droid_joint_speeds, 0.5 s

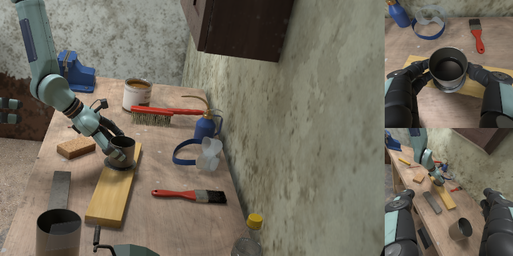R joints 8 1 1 138 74 51 -90, 511 -94 1184, 53 79 -31, 83 -39 41, 152, tips 0 -92 177, 15 90 178, -15 90 178. L joints -9 36 -7 120 65 -46 61, 700 284 960, 69 30 -65, 40 -92 0, 68, tips 0 46 177, 15 -45 178, -15 -45 178. Torso joints 527. Camera 1065 -956 1672, -11 90 -43, 97 20 17

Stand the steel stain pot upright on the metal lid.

[0.00, 0.00, 0.00, 0.00, 0.00, 0.00, 0.00, 0.00, 0.000, 0.000, 0.000, 0.000, 0.000, 0.000, 0.000, 0.000, 0.000, 0.02, 0.04, 0.01, 0.00, -0.04, -0.02, 0.06, 0.65, 0.000, 0.000, 0.000, 0.000, 0.000, 0.000, 0.000, 0.000, 0.000, 0.000]
